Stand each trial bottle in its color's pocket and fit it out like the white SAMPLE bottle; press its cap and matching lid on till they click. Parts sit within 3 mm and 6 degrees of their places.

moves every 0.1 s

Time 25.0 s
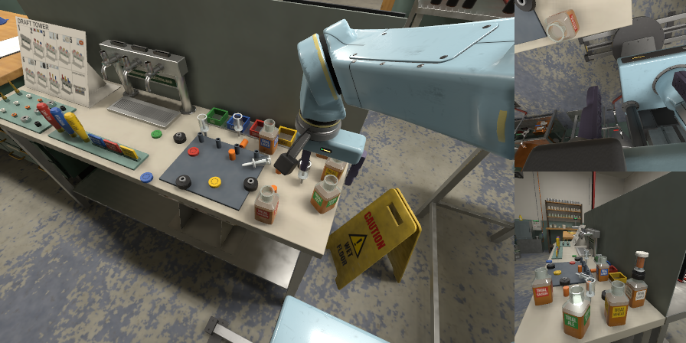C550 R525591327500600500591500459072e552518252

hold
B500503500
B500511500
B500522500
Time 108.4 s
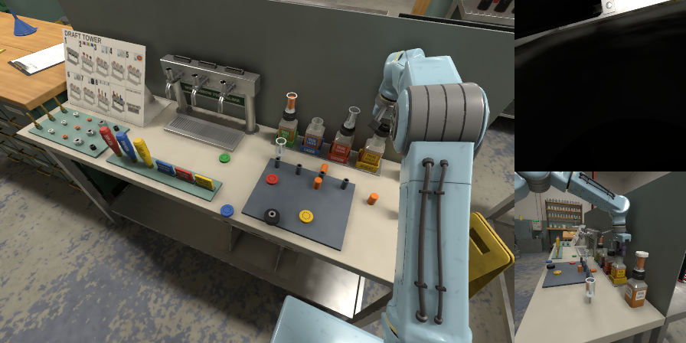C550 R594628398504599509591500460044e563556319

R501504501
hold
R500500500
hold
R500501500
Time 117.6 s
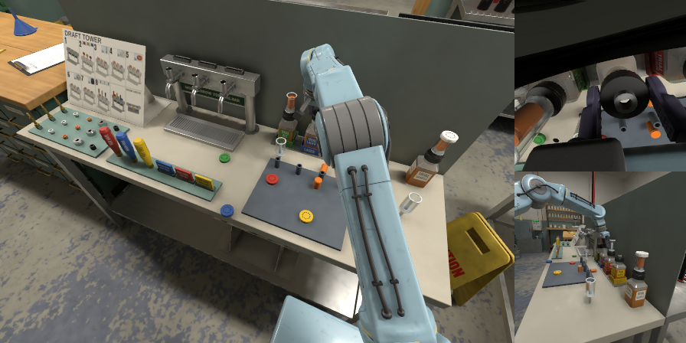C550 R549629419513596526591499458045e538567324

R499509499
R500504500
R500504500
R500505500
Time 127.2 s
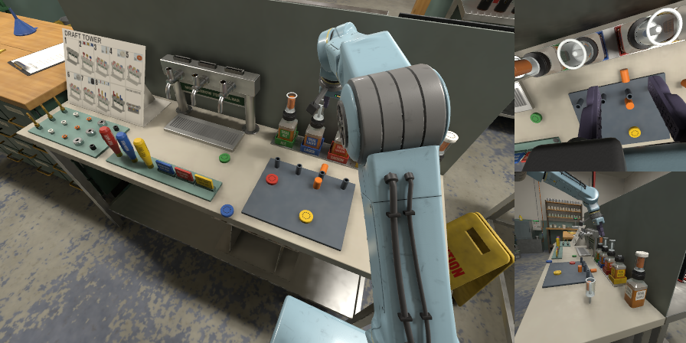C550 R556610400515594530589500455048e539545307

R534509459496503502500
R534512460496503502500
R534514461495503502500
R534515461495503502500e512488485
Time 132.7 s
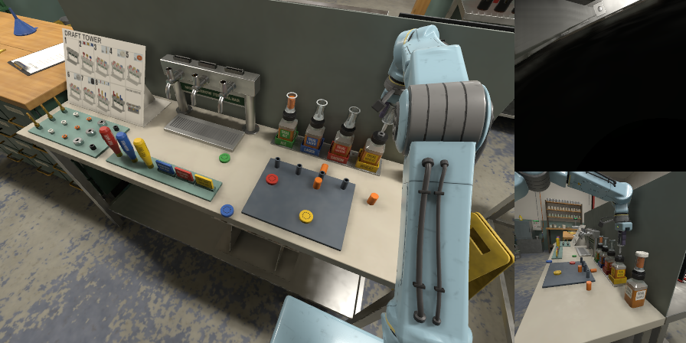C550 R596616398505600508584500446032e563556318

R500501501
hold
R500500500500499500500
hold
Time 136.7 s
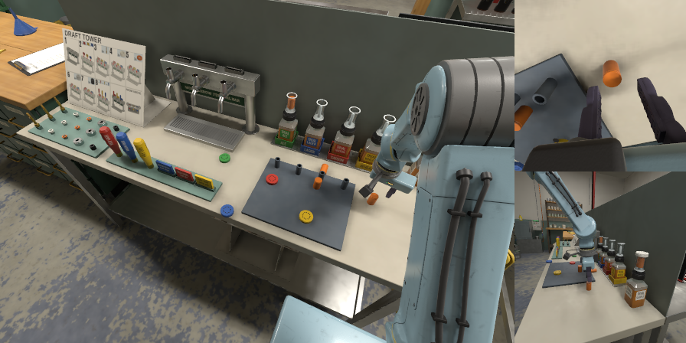C550 R588652357505600508583500444037e558540303

hold
R500501499
hold
hold
R501506501
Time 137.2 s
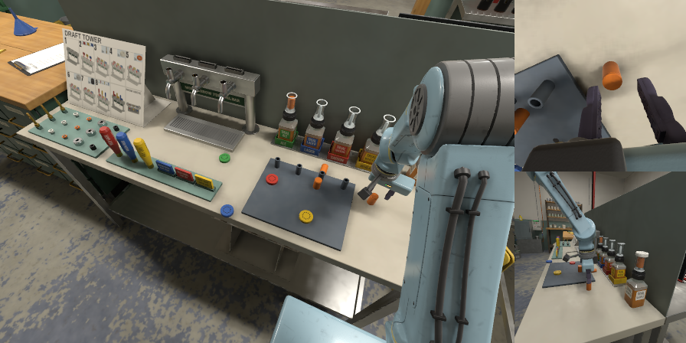C550 R588652357505600508583500444037e558541304

R501512501
R501514501
R501510501501500500483
R502505500
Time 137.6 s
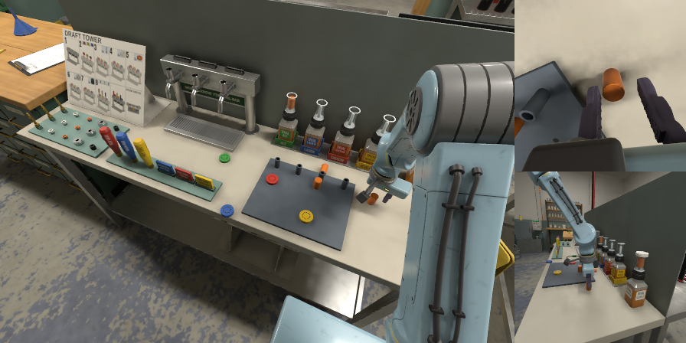C550 R589657357505600508583500444035e560544307

R502502499
hold
hold
hold
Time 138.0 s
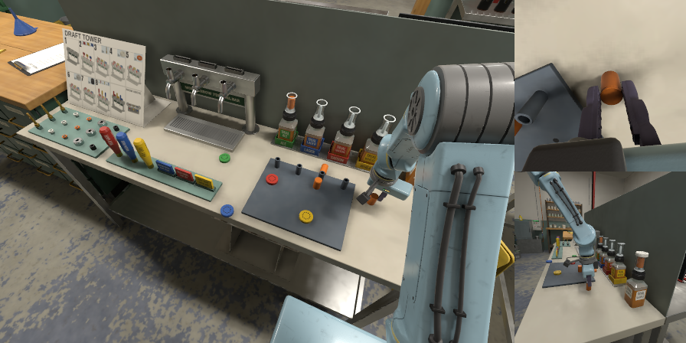C550 R589658357505599509583500444022e560544307

R500492500
R500482501
R501471504
R501464509
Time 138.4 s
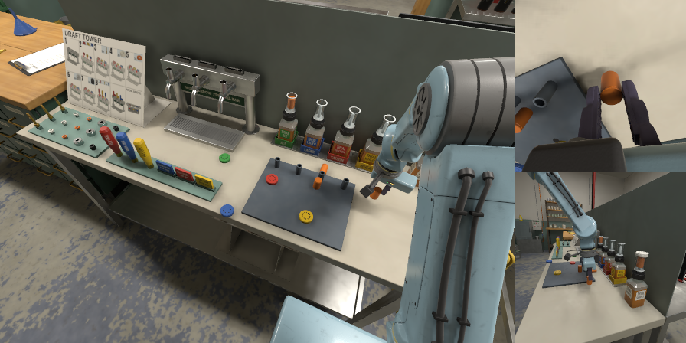C550 R589649358505599509583500444022e559541304

R502457514
R503453518
R504451521500499500500
R504453523
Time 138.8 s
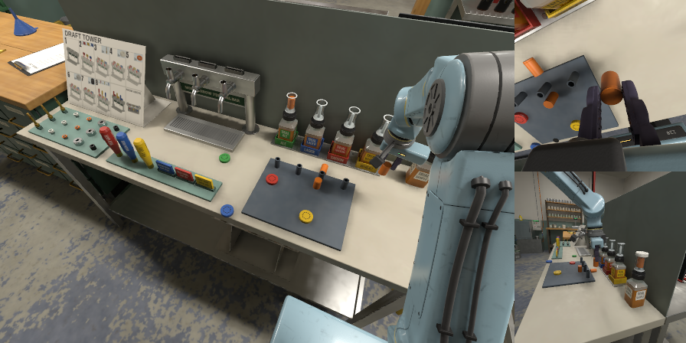C550 R591628366505599509584500445022e557536298

R505453526
R505455528
R506459531
R507462535500499500500
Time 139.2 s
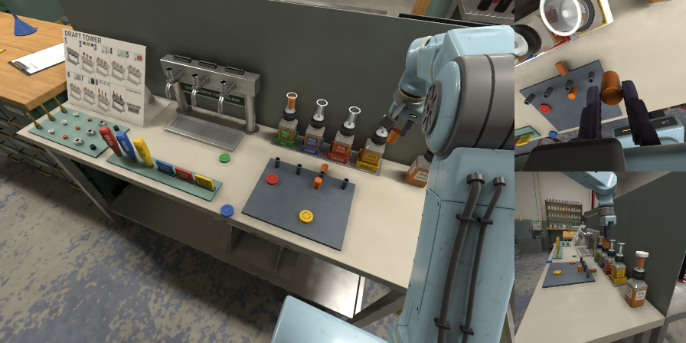C550 R593611377505599509584500445022e558538300

R508473539
R509483541
R508497537
R507508528
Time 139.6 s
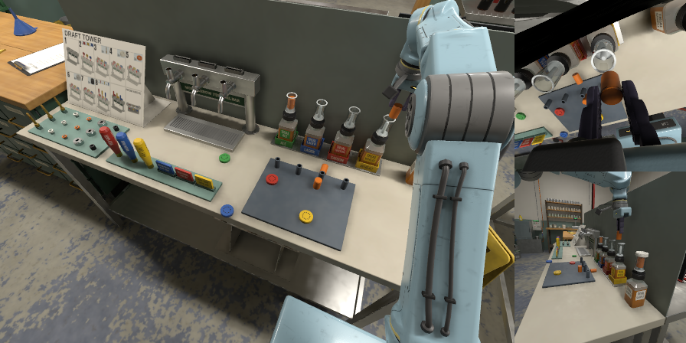C550 R596603394505599509584500446022e563549312

R504509516
R502505506
hold
hold
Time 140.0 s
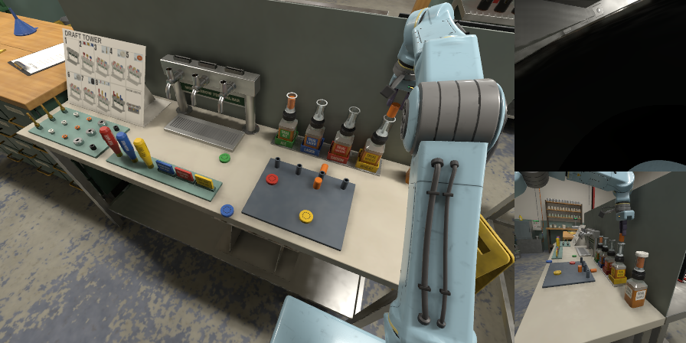C550 R597605397505599509584500446022e565554316

R501504501
R501507500
R501512500
R500515500
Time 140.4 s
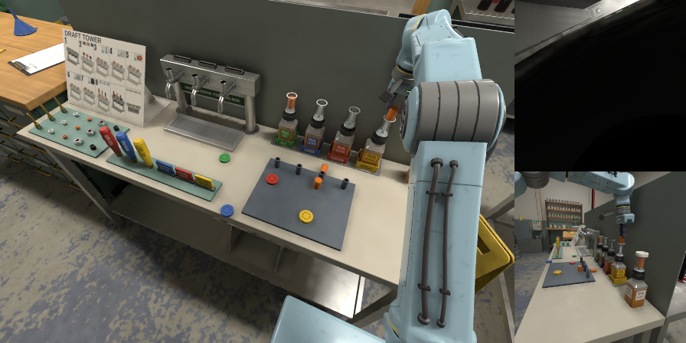C550 R597609397505599509584500446022e565554316

R499517501
R499516501
R499509500
hold
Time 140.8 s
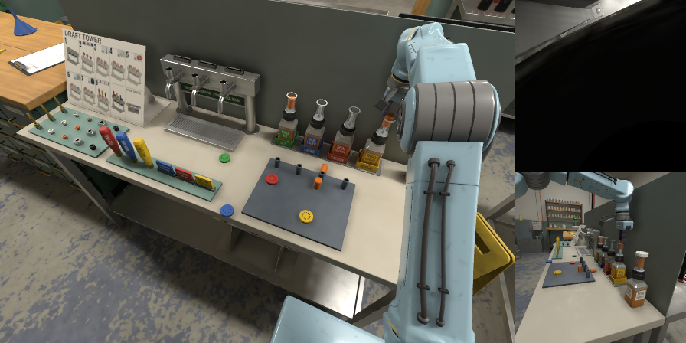C550 R597614397505599509584500446022e565555317

R500500500
hold
R500500500500500500508
hold
hold
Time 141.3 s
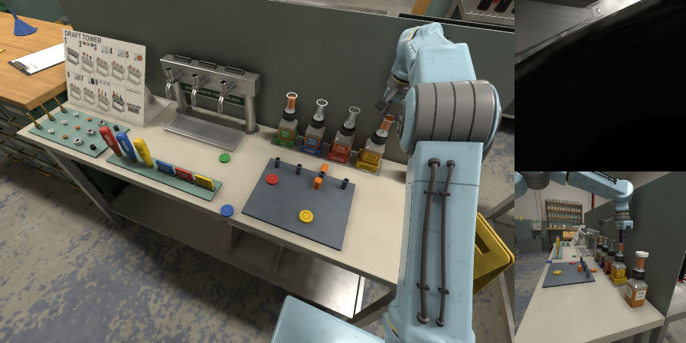C550 R597614397505599509584500446029e565555317

hold
R500499500
R499493500
R496486499500500500507
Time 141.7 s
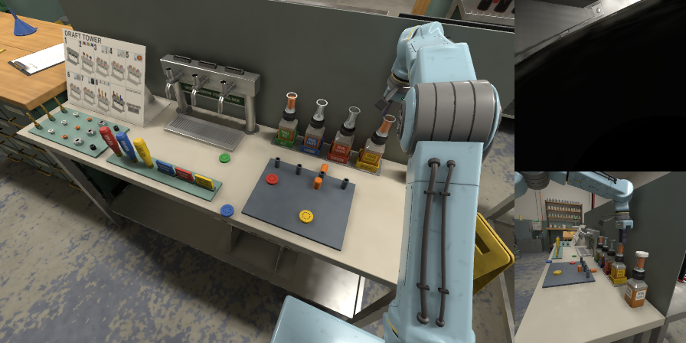C550 R597614397505599509584500446030e565554317

R486484492
R476490485501499499500e479479483
R466504480502499499500
R460519478502500499500
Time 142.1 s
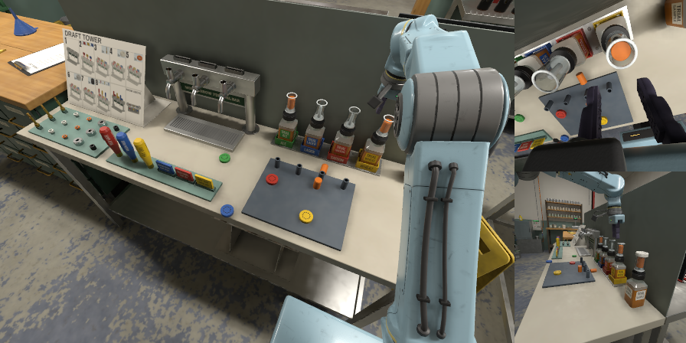C550 R587609392506599511585501447037e557547310

R459528477501500499500
R460531477501500499500
R462533479502500499500
R463535479502500498500
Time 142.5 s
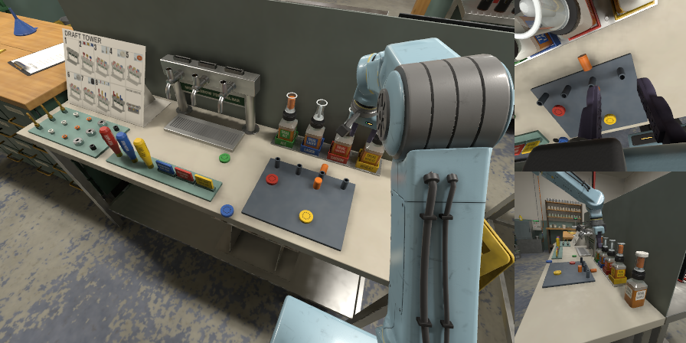C550 R570623383507599513584501446037e547540303

R463536480
R464537481501499499500
R467538482502499499500
R469538483
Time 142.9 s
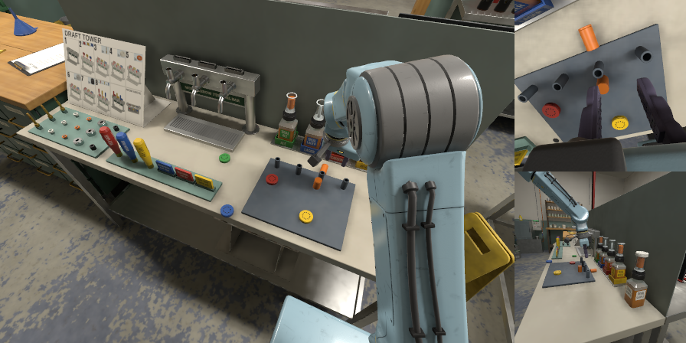C550 R555639374509598516585500447037e538540301

R476532487501500499500
R485525492
R493514496
hold
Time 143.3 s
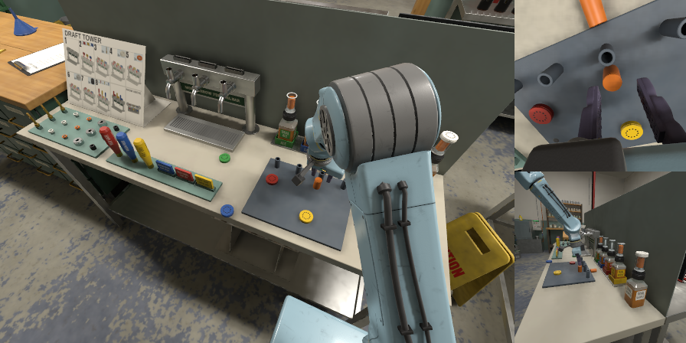C550 R547650370510598517585500447037e532543303

hold
R500500500
R500501500
R501506501
R501511502
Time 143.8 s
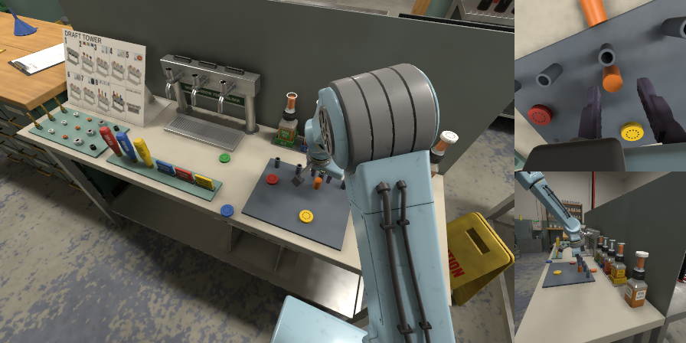C550 R547651370510598517585500447037e532544303

R501512502
R501509501500500500483
R502505500
R502502499
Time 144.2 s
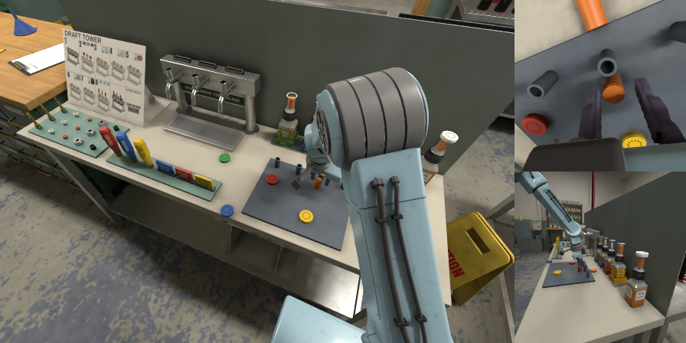C550 R548655371510598516585500447031e533546306

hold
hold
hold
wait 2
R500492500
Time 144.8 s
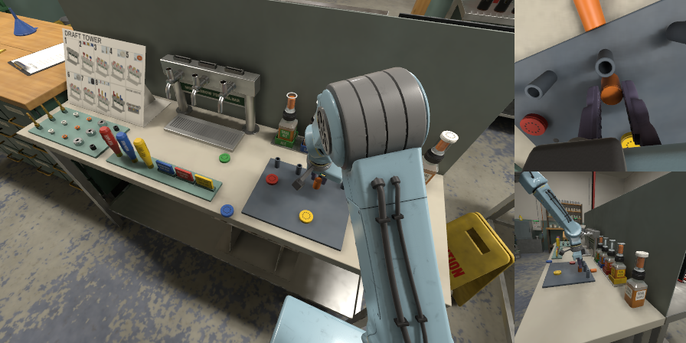C550 R548655370510598516585500447022e533546306

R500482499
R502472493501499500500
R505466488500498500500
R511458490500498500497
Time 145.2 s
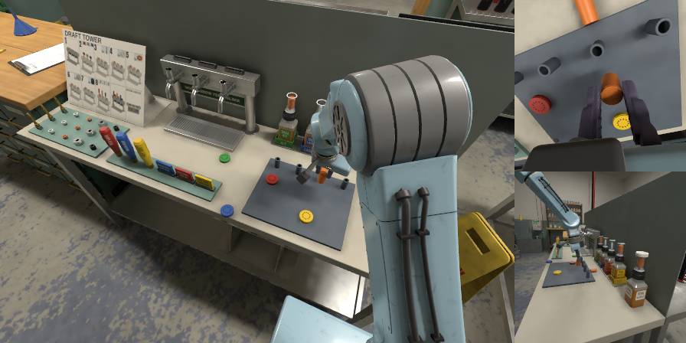C550 R550642367510598517586500449023e534539298

R515453495500498500500
R519451501500498500500
R521451507499497500500e512489485
R523455514499497500500
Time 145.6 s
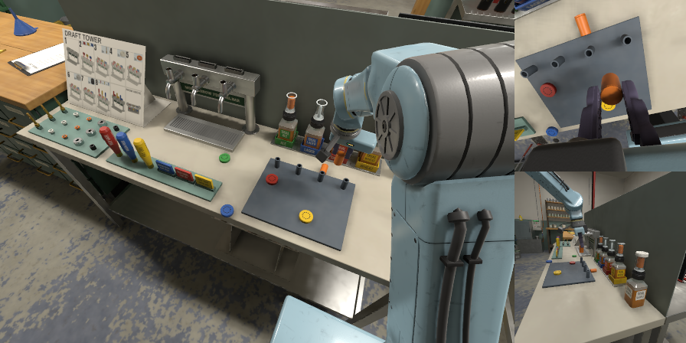C550 R558620369509598517588500452022e540532289

R523457520500498500500
R523461527500498500500
R523466534500497500500
R521476541500497500500
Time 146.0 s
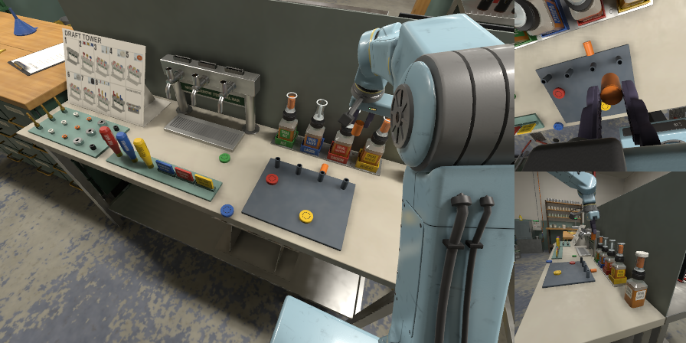C550 R568604381509598517590500455022e545534293

R518484546500498500500
R513495549500498500500
R510504549500497500500
R505510541
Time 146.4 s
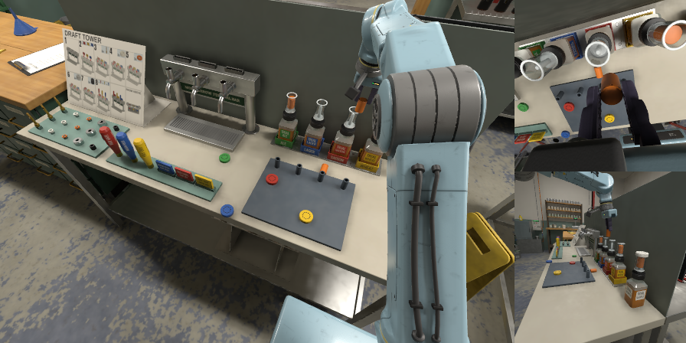C550 R573602399508598517591500458022e551547310

R502511530501499500500
R500507516
hold
R500500501
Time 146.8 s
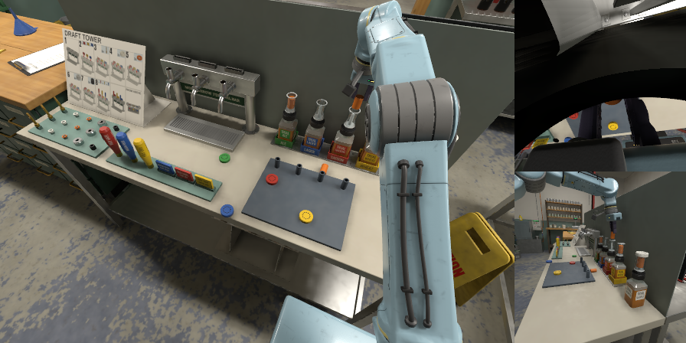C550 R574605407508598518591500459022e553555318

hold
hold
R500504500
R500507500
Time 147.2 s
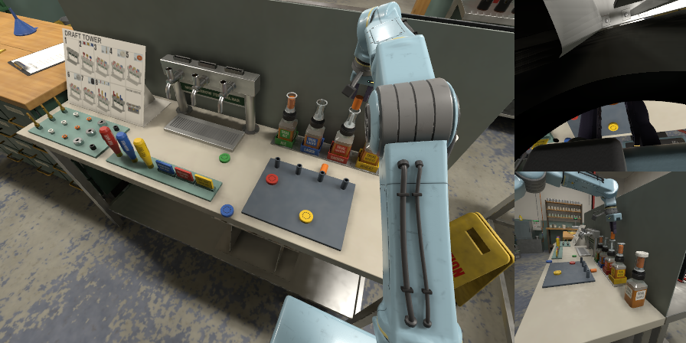C550 R574606407508598518591500459022e553555318

R500512501
R500516501
R499518500
R499515500
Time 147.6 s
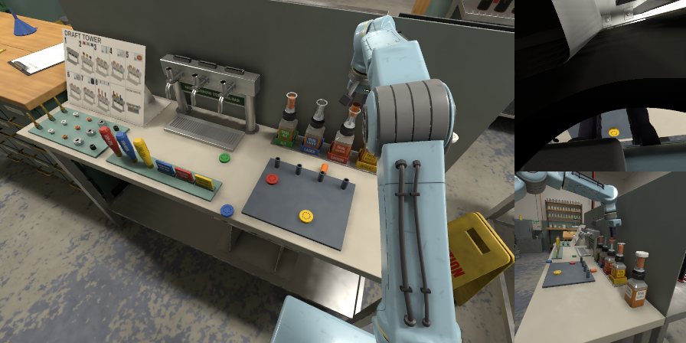C550 R574612407508598518591500459022e552556318

R499508500
R500503500
hold
hold
hold
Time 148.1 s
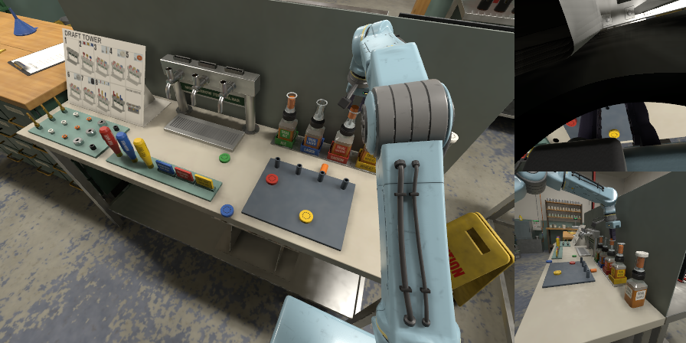C550 R574614407508598518591500459022e552556318

R500500500500500500508
hold
hold
hold
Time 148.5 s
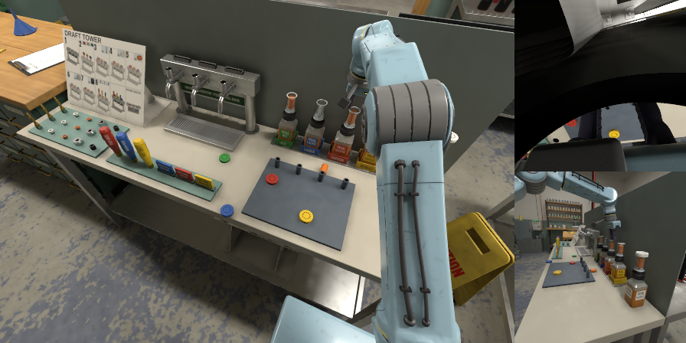C550 R574614407508598518591500459030e552556318

R500499500
R499493499
R496486496500500500507
R488484487498500500500
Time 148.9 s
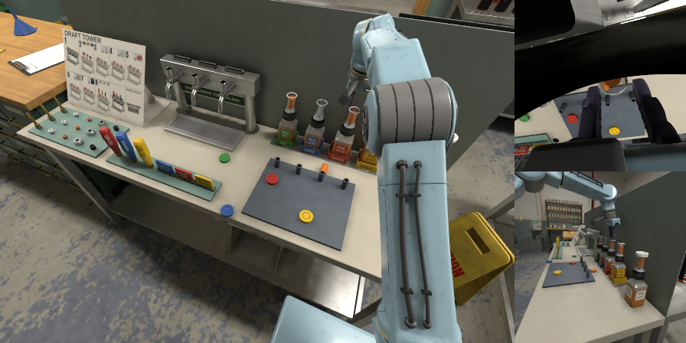C550 R572610406508598518591500459037e552555317

R480491479497499501500
R476511474496499502500
R476532474495500502500
R480545479495499502500e485498496
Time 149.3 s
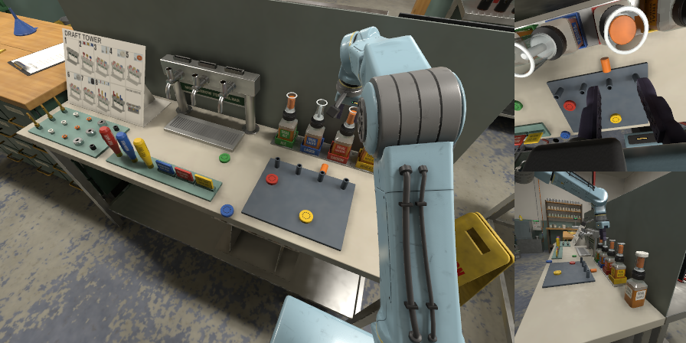C550 R562617395505599512592500460037e546548311

R484550484495499502500
R489553488495500502500
R492554492496500502500
R495553494496499502500
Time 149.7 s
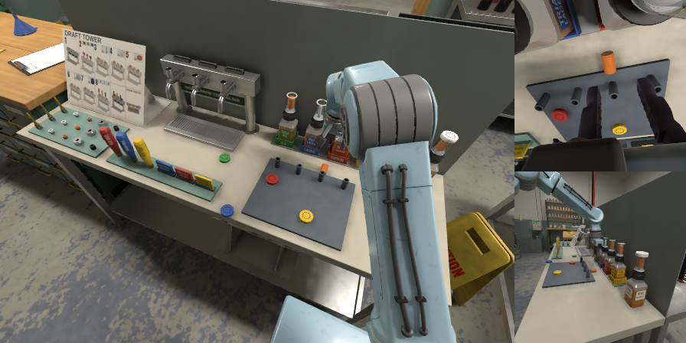C550 R558640391502600505592500461037e543552315

R496552496495499502500
R497543497
R499531498498500501500
R500516499
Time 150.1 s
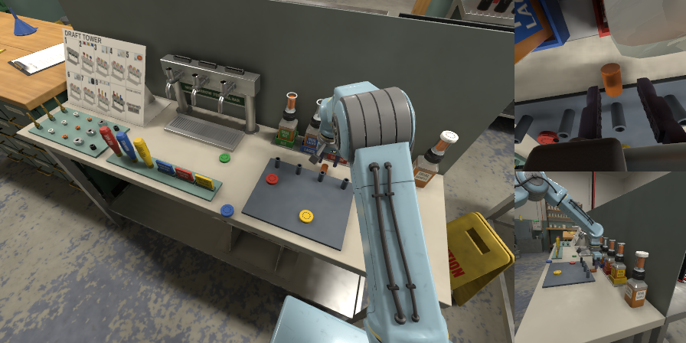C550 R557657389500600500592500461037e543561321

hold
hold
hold
R501509500
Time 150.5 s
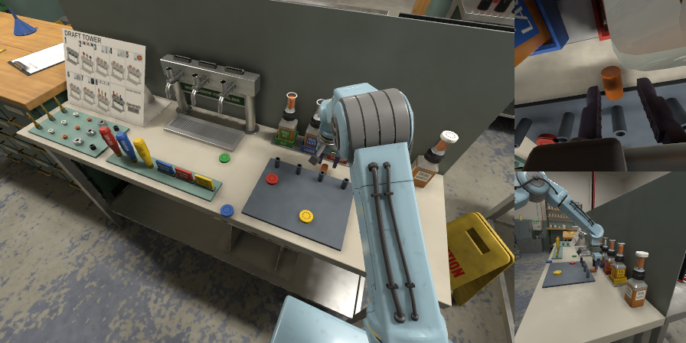C550 R557658390500600501592500461037e543561322

R501516500500501500500
R500517500
R500513500500501500483
R501508500
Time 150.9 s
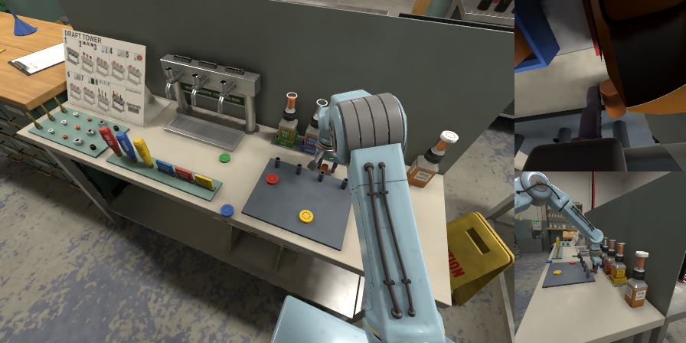C550 R557664389500600500592500460032e544565324

hold
R501500499
hold
hold
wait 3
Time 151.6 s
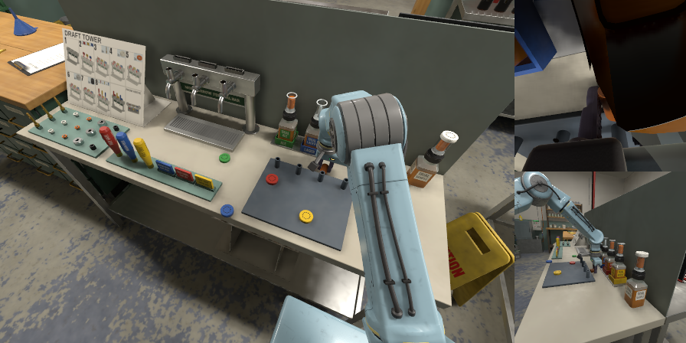C550 R558665389500600500592500460022e544565324

R500492500
R500482500
R499470498
R499462495
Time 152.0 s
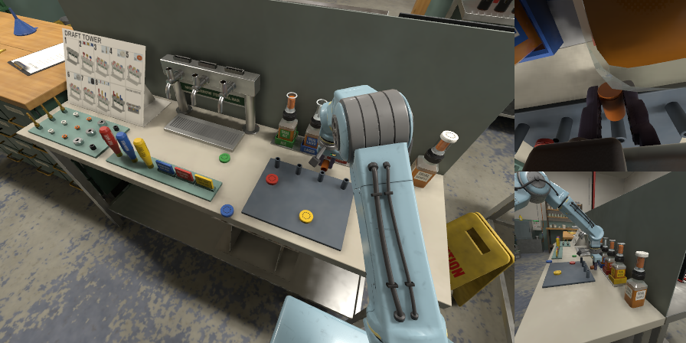C550 R558659389500600500592500460022e544561322

R499457486
R499457476
R498468463
R498483453
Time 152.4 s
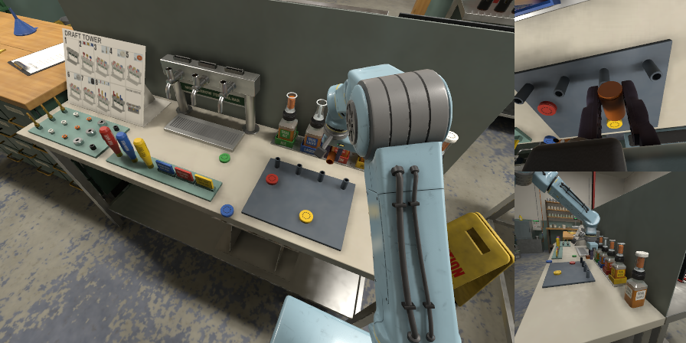C550 R557640379500600501592500460022e543547310

R497499448e496472468
R497510447499500500500e496478473
R497519450e498485480
R498524452e500490485
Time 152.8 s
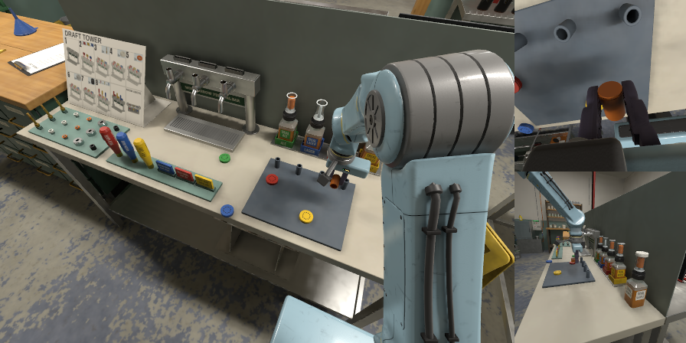C550 R556644357500600500592500460022e542537298

R497528455e500494491
R498529460
R499528471
R499523481
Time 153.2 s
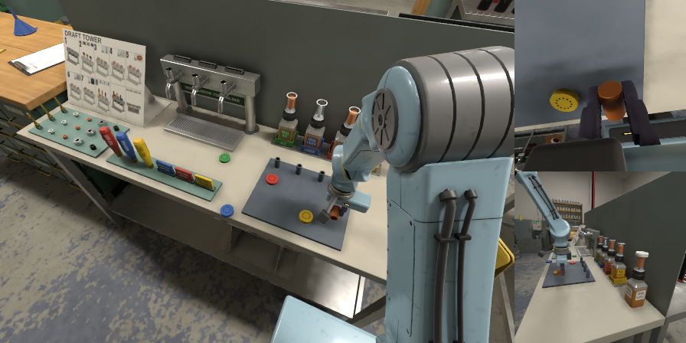C550 R555656340500600500592500460022e543536296

R499513491
R499504497
hold
hold
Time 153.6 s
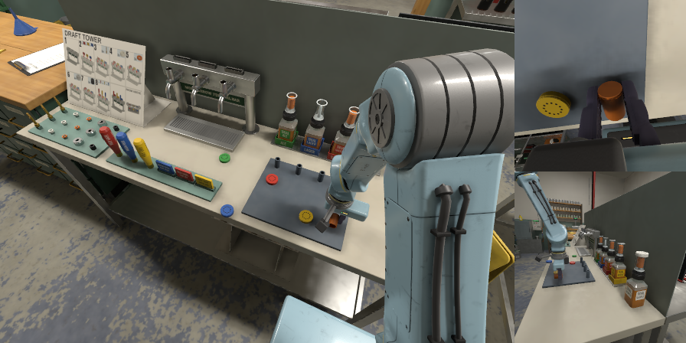C550 R554659337500600500592500460022e543537298

R501504500
R501509500
R500509501
R500506500
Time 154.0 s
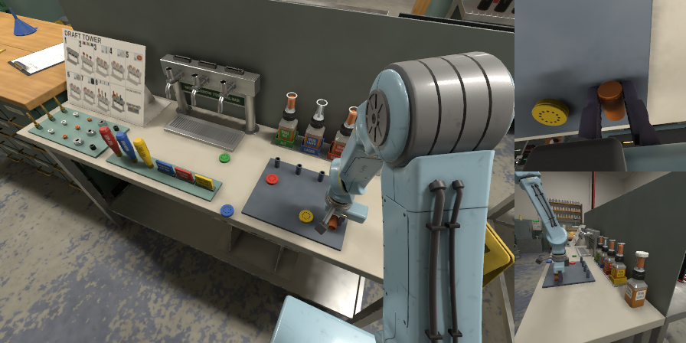C550 R554662338500600500592500460022e544539300

hold
R500502500
hold
hold
R500500500
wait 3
R500500500500500500508
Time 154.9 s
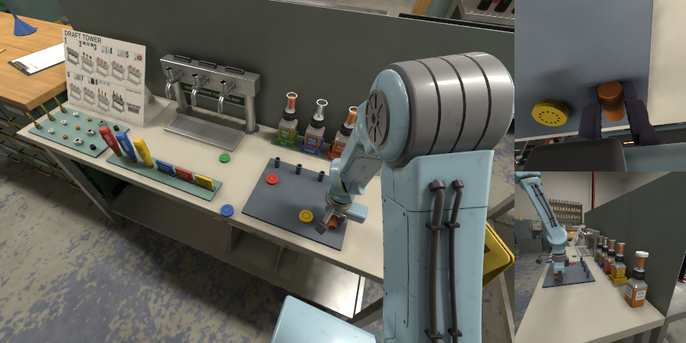C550 R554662338500600500592500460022e544539300

R500501500
hold
hold
R500496500
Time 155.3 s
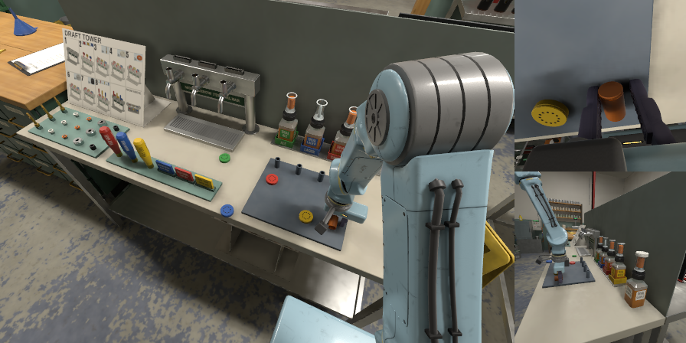C550 R554662338500600500592500460030e544539300

R499485501
R498478501498500501507
R499483500492500504500
R500491501487500506500
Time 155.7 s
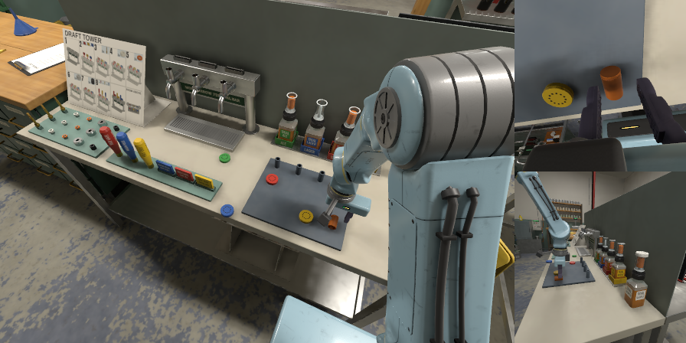C550 R554655338497600492592500460037e544536296

R501494502484500507500
R501495502484500507500
R502497503484500507500
R501498505484500507500
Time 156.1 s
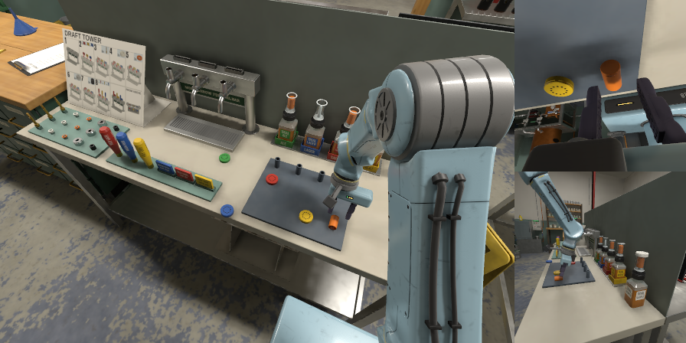C550 R554653339487594469592500460037e548541303

R501498505484500507500
R502500504484500507500
R501502503485500507500
R501503503486500506500
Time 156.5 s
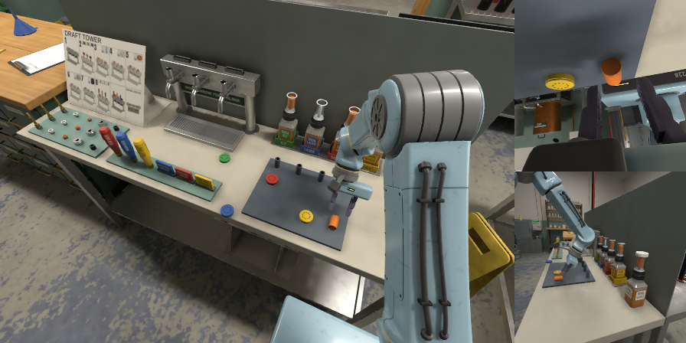C550 R555653341477583449592500460037e552549312

R501503501489500505500
R500503500492500504500
hold
hold
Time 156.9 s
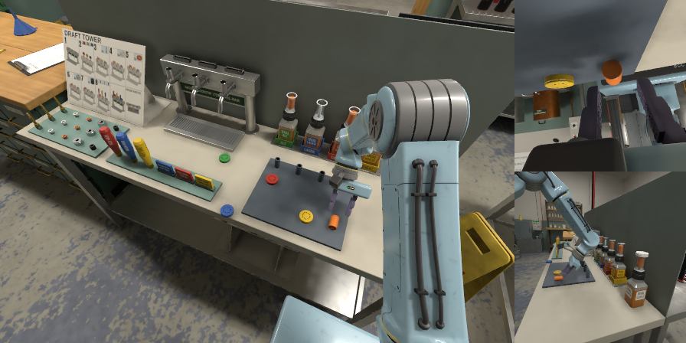C550 R555654341474576441592500460037e555555317

hold
hold
R500504498
R500508496
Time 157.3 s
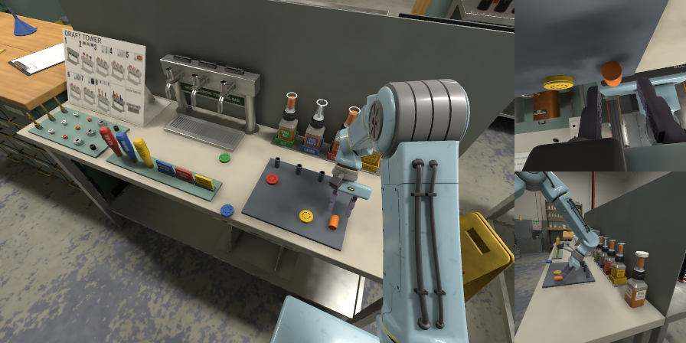C550 R555655340474576441592500460037e555555318

R500512495
R499514495
R499512495
R499509497500500500483
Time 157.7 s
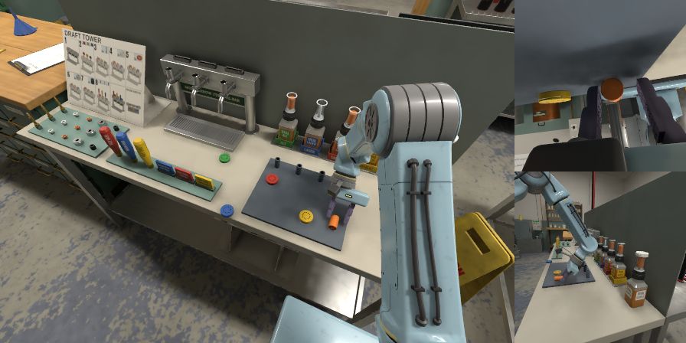C550 R555660338474576441591500460037e555557319

R500505498
R501502499
hold
hold
hold
